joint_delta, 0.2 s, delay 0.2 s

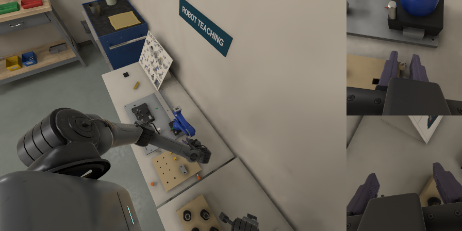R joints 13 40 -56 120 17 -103 90, 395 -228 974, 33 -38 -86, -77 -64 0, 94. L joints 22 17 -63 63 13 -99 126, 408 280 789, -5 73 -68, 100 1 -6, 24. Torso joints 578. Base. Head 61 61. Camera 191 57 1693, 23 42 -88, 88 -48 0

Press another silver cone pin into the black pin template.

L500500500500500500500476 B500500500 E500500
